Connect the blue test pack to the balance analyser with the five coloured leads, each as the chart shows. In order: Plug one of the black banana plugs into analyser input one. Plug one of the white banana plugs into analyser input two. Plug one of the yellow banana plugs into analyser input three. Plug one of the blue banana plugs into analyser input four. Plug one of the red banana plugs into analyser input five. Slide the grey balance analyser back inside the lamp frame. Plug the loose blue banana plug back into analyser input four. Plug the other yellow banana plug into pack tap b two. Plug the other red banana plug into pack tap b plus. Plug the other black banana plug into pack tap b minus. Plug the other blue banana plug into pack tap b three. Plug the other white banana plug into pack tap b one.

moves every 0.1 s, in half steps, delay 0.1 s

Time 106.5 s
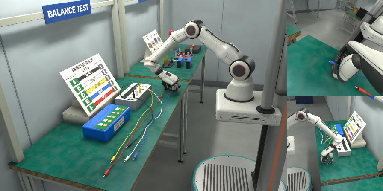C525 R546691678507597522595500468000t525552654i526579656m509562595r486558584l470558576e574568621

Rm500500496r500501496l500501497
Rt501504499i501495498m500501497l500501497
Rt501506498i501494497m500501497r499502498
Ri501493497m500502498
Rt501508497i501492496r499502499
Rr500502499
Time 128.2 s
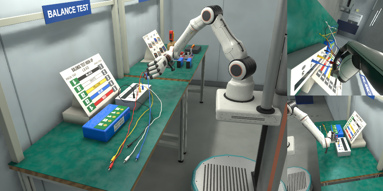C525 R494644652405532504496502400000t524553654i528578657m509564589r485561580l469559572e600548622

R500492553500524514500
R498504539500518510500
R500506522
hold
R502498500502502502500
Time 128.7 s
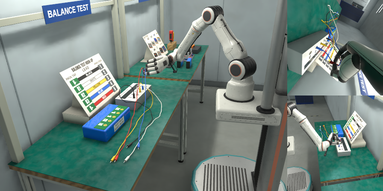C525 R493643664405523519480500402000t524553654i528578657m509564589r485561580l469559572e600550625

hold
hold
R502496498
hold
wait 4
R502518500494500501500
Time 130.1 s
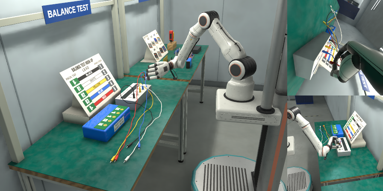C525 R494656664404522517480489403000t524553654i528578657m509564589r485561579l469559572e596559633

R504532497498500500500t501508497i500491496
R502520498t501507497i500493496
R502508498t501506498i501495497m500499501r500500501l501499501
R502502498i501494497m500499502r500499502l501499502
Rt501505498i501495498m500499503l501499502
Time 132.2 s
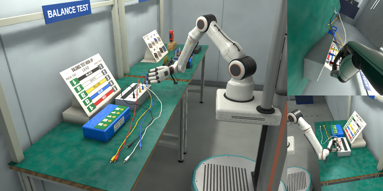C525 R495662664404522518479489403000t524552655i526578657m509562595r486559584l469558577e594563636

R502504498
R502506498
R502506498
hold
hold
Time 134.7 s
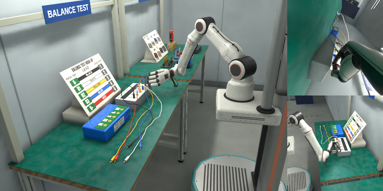C525 R495668664404522518479489403000t523554655i527578657m509562595r486559585l470558577e593567638

Rt503512494i502487493m500500498r500501498l500500499
hold
Rt504513494i502486492l500500499
hold
Rt504513493i502485491m500501499r500501499l500500499
R502500500t503509495i501490494m500500502r500500501l501500501
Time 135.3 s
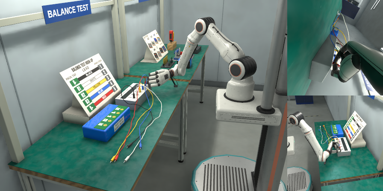C525 R495668664404522518479489403000t522554655i527579658m509562594r486559583l469558576e593567638

R504496497t502499498i499500497m500499508r500497505l502498504
Rt502493501i498508499m500500509r500499505l501498508
Rt501492501i498509500r500499503
Rm500500503r500500503l500500505
R502496498t500498500m500500503r500500503
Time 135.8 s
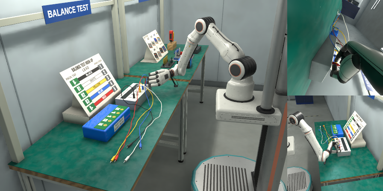C525 R495668664404522518479489403006t524547655i525586657m509563602r486558588l469555583e593566638

R499486496506500499500i500500499r500500503
R495474495512500498500i500499500m500500502r500500503
R495468495514500496500i500499500
R497470494514498496500r500499502
R497480496
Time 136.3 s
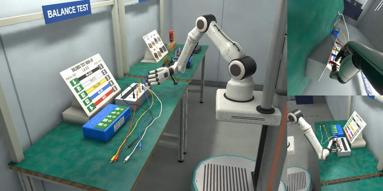C525 R494663664404522520479497402007t524546655i525587657m509562605r486558593l470556585e595560633

R500492498504500499500
hold
R502498498500500500500
hold
hold
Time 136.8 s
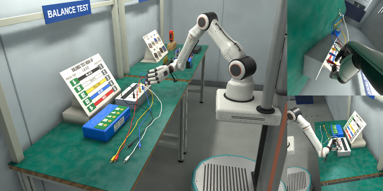C525 R494661664405522520480500402007t524546655i525587657m509562605r486557594l470556585e595559633

Rt500505500i501495500
hold
Ri501494500
Rt500503500i500494500
Rt500503500i500494500
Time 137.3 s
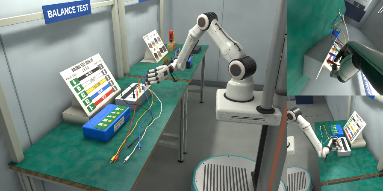C525 R494661664405522520480500402000t524551655i526582657m509562605r486557594l470556585e595559633

Rt500503500i500494500
Rt500504499i501494499
Rt500503498i501496497
Rt501510495i502489494m500500497r500501497l501500497
Rt502517491i503484490m500499495r500500496
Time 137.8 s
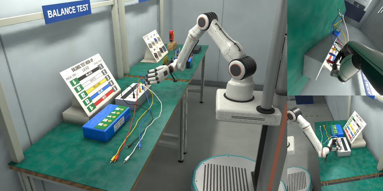C525 R494661664405522520480500402000t524554655i526577657m509562605r486557594l470556585e595559633

Rt503518491i504482490r500500496l501501496
Rt502517491m500500495r500500496l501501496
Rm500500495r500500496
Rm500500496r500501496l500501497
Rm500500496r500501496l500501497
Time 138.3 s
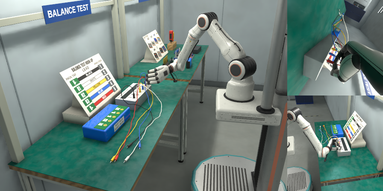C525 R494661664405522520480500402000t524555654i526575657m509561597r486557587l470557579e595559633

R502500500t503517491m500500496r500501496l500501497
R502506500
R504512499m500501496r499501497l500501497
R504516497
R504516497t503517491m500502498r499502498l500501498
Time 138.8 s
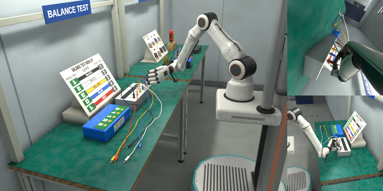C525 R494662664405522520479500402000t524555654i526575657m509562591r486558582l469559574e595560633

R506518497
R506518497
R505518495m500501499r500502498l500500499
R503520495
R502520498
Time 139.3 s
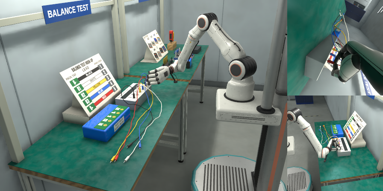C525 R494663664405522520479500402000t522555654i526576657m509564589r486561580l469559572e595560634

R500520500
hold
hold
hold
R503506495m500500501r500500501
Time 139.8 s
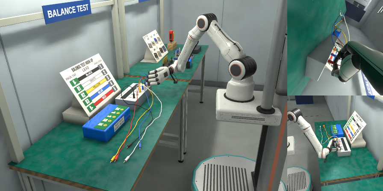C525 R494664664405522520479500402000t522555654i526576657m509564589r486561579l468559572e594561634

R503502495t504509495i502491494m500500503r500498503l501498503
R503500495t503498499i500504498m500499507r500497509l501497507
R503498495t502492500i499511500m499498514l502496509
R503496495t502491501i499512500l501498509
R504494497r500500503
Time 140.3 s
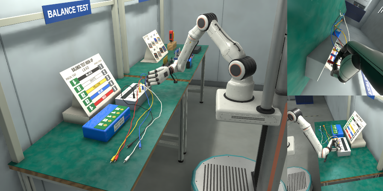C525 R494663663405523520480500402001t524550654i526583656m509562600r486558588l470555580e595560633

R517490495t500497500i499502500m500500503r500500503
R535482492r500500503
R547468490t500501499r500500503
R547456490t500501500m500500501
R537434492r500499502
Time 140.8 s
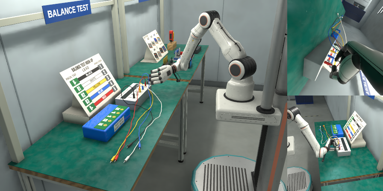C525 R502658662405522520479500402008t525546654i525588657m509562605r486558592l470555584e601553630

R523414494
R514400496
R506402497
R500404500
R500416500
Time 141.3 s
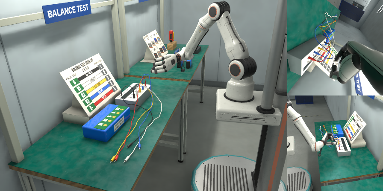C525 R507635661405523520479500402007t525546654i525588657m509562605r486557594l470555584e610541616

R500428500
R500442500
R500466498
hold
hold
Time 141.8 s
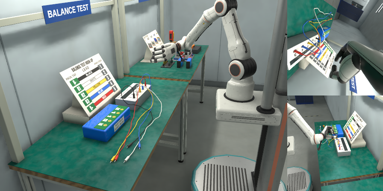C525 R507620661405523520480500402007t525546654i525588657m509562605r486557594l470555584e614537610

hold
hold
hold
R502506500e500508500
R502518500e500520500
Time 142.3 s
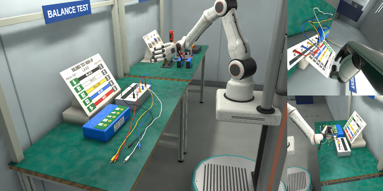C525 R507621661405522520480500402007t525546654i525588657m509562605r486557594l470555584e614538611

R502532500e500534500
R500542498e498542502
R500552498e497546507
R502548498e499544504
R502540500e500540500
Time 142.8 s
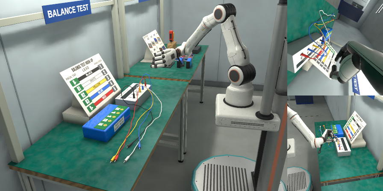C525 R506633661405522520480500402007t525546654i525588657m509562605r486557594l470555584e613548612

R502538500e500540500
R502540500e500542500
R502540498e500542500
R502540498e500540498
R500538498e500540500
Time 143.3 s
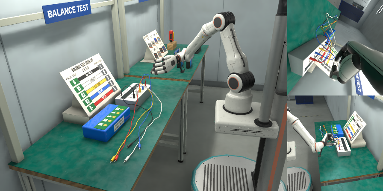C525 R507644661405522520480500402007t525546654i525588657m509562605r486557594l470555584e613560612

R500538500e500540500
R502538500e500540500
R502534500e502538498
R502522498e505534493
R502508498
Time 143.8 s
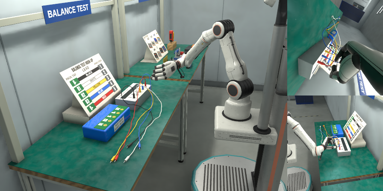C525 R507654661405522520480500402007t525546654i525588657m509562605r486557594l470555584e613570611

hold
hold
hold
hold
R491488483506492499500
R482480462514484496500
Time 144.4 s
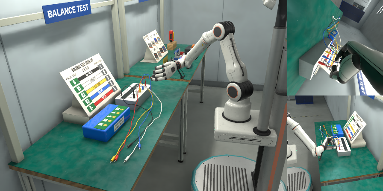C525 R507654660404522519480501402007t525546655i525588657m509562605r486557594l470555584e613570610

R475486445519478493500
R471502436523474492500
R470512430525470494500
R471516422530464495500
R472520417532460495500
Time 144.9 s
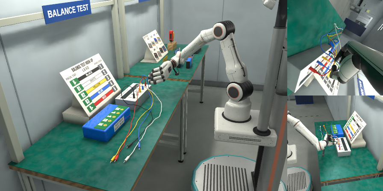C525 R499654643403526502504522403007t525546654i525588657m509562605r486557594l470555584e611569605

R472522413534458495500
R476524415534456497500
R478524414536454498500
R481524420536456500500
R483522422535454500500
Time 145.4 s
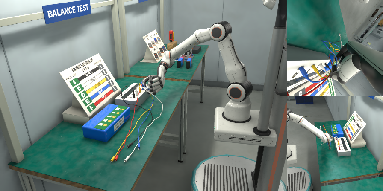C525 R492661618409533473541552425008t525546655i525588657m509562605r486557594l470555584e605569599

R486520425533454503500t499501500
R484520428535454504500
R486518427535454504500
R487516429533454505500t498501500
R486514427532452507500t495502499
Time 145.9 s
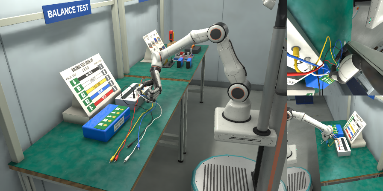C525 R488667598425543449562572469008t529546655i525587656m509562605r486557594l470555584e600570593

R486512423532452509500t492501500
R485512419532450509500t489500501
R483510418532450509500t487498503
R481508420532450511500t487496503
R481504422530452511500t488493505
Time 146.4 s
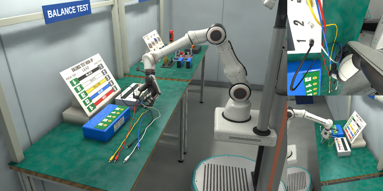C525 R485671581447554435557580519000t528553651i525587656m509562605r486557594l470555584e596570586

R483502420530452511500t489490506
R482500414530450511500t488485508
R479498408531448513500t487480510
R478498402531448513500t486474513
R477498398529450514500t486467516
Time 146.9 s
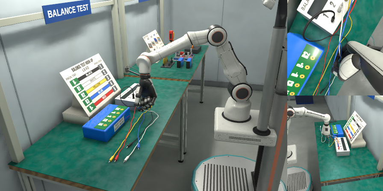C525 R482671565470568433529574561000t524563646i525587656m509562605r486557594l470555584e594571578

R478496404531450515500t491470512
R480492414529450518500t496476508
R482488414527450518500t498479507i500500501
R479486394529446518500t502485505i500499500
R475488381533444517500t504494502i501495498m500500498r500500499l501501499
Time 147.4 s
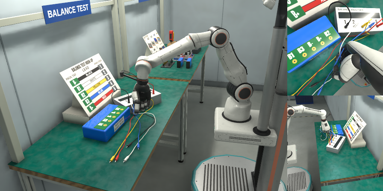C525 R478669547485580442489557581004t520551653i524590658m509562606r486557594l470555584e594571570

R474488375535440517500t504499501i502490496m500499495r500500496l501501497
R475488381537438516500t502501501i502489495l501501496
R480488388535438517500i501491497m500500495r500500496l501501496
R484488389533440519500t500498502i500495499m500500495r500500496l501501496
R488490388531442517500i500497501r500500496
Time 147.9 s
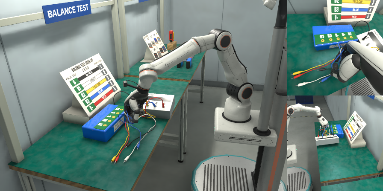C525 R474667520492591460445529578000t525555651i526583654m509561599r486557589l470557580e593573559

R495496391529446516500t500497502i500498501m500500496r500501496l500501497
R496502397525450516500i500499501m500500496r500501496l500501497
R497514407523456515500m500501498r499502498
R497522417520460513500t500497503m499501501r499501500l500500501
R501542433517468507500m499500504r499500503l500499503
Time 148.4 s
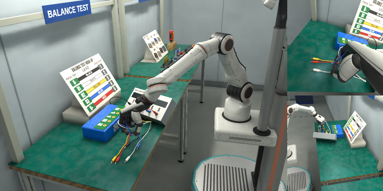C525 R473670497489596475418506557000t525555652i526582656m510562594r486558584l470558575e592576550

R503546455511478504500i500500501m499500505r500500504l501498504
R505544481m500500505r500500504l501499504
R504526499502496500500m500500504r500500503l501499503
Ri500499500m500500504r500499503
Rl500499502
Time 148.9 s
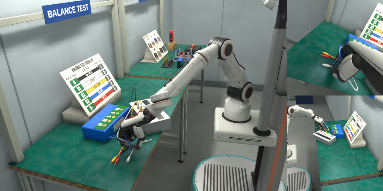C525 R473680489489597480412500547000t525555652i526582657m509561600r486558589l470556581e590579546

Rm500501503r500500502
hold
Rr500500501l501500501
Rm500501502
hold
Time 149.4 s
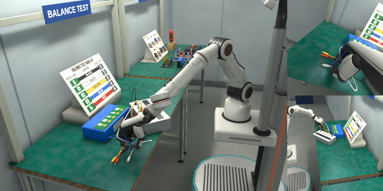C525 R473680489489597480411500547000t525555653i526582657m509561602r486557592l470555583e590579546

R502498502
R503498504
hold
hold
hold
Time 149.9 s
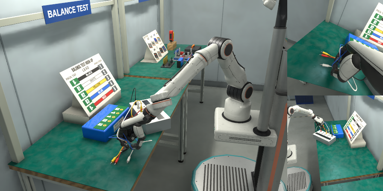C525 R473680489489597480411500547000t525555653i526582657m509561603r486557592l470555583e590579546

R502496502t499494505i499502503r500500501
R503492504t499479516i497517514m500501502l500500501
R503490504t498463522i496537520r500500502
R503492504t498457519i496539515m499501502l500500501
R503494504t500459510i499531506m499501502
R503492506t499468502i500519500
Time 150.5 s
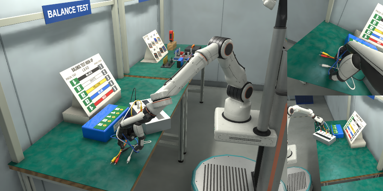C525 R473679490490597480411500546049t523521675i521622678m509562604r486557594l469555584e591578547

R503492506t499476499i501512500m500500502
R503492504t498490499i500503500
R503492504t499512501i500486501m500500498r500500498l501500498
R503490504t500527501i501472501m500499495r500500496l501501496
R503490504t501534499i502467499r500500496
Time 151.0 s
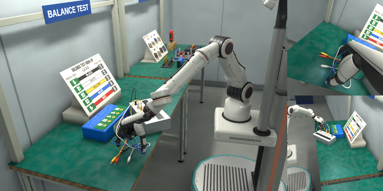C525 R474677491490597480412500547068t521506677i521627679m509562604r486557593l470555583e591577548

R503492504t501525498i502476498m501500495r500500496l501501496
R503492504t500482499i499519499m500502505r500500503l500500503
R503492504i498531499m500502508r500500503l500500502
R503492504t499476500i498532498m500502509
R503492504t499491500i499515498m500501504r500500502l500500502
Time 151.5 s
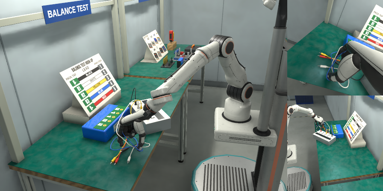C525 R474676491490597480411500546064t522510677i521629678m509562606r486557592l470556582e592577548

R503492504t499495500i500498501
R503492504t500496500i500491502
R503492504m499500500l501499501
R503492504i500496500m499500499
R505492503i500498500
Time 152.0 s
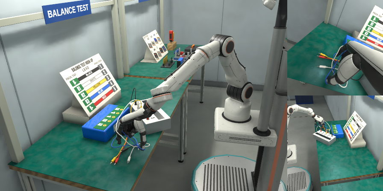C525 R474674492490597480411500546070t521505677i521629678m508562608r486557594l470555585e593576549

R505490503m500500498
R503490504
R503492504
Rm501500499
R502496502t500499500
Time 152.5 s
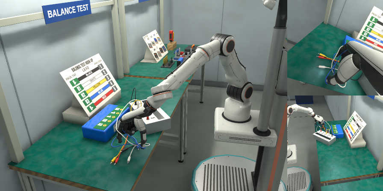C525 R475673493490597480411500546069t521504677i521627678m508562606r486557594l470555585e593575549

hold
hold
hold
R503486508t500500499
R506476513m499500500
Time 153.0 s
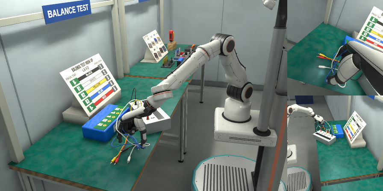C525 R475672493490597480411500546069t521504677i521627678m509562605r486557594l470555585e594575550

R509468517
R509470517
R507468517t500499501
R507468515
R506466511
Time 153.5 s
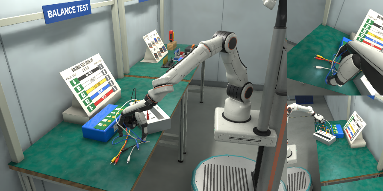C525 R476665497489597480411500546069t521505676i521627678m508562605r486557594l470555585e598572553

R506466509t501500500
R504464510
R503464508
R503466506
R503464504i501501499m501499501
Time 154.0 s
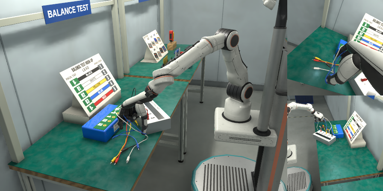C525 R477656499490597480411500547068t522505677i521627678m508562605r486557594l470555585e600570556

R502462502
R503464504t499500500
R503466504
R503468504i499499501m500501500
R502478502t500499500
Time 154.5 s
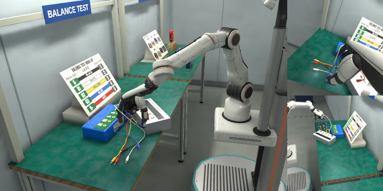C525 R477647500489597480411500546068t521506677i522628677m509561606r486557594l470555585e602569557

Rm499501500
hold
Rm499500499
hold
Ri500501500
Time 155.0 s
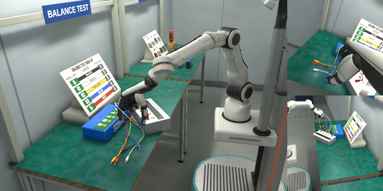C525 R477645500490597480411500546068t521506677i521627678m508562606r486557594l470555585e602569557

hold
Ri500501499
hold
Rt500499499
Rt501505500m501500500
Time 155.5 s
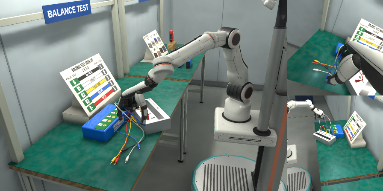C525 R477645500490597480411500546068t521506677i521628678m508562605r486557594l470555585e602569557

Rt504525500
Rt503524501
Rt503522500
Rt502516499
Rt502511499
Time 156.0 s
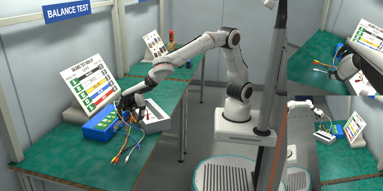C525 R477645500490597480411500546042t525532677i521628677m509562605r486557594l470555585e602569557

Rt501506500
hold
hold
hold
R503498516496500490500
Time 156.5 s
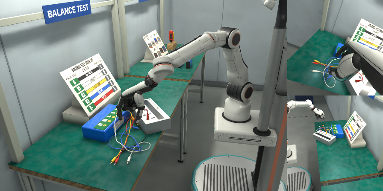C525 R477645500490597480411500546033t526541677i521628677m509562605r486557594l470555585e602569557

R503498532493500481500
R502498540490500475500
R504498540490500475500
R506498538493500479500
R506498538493500485500
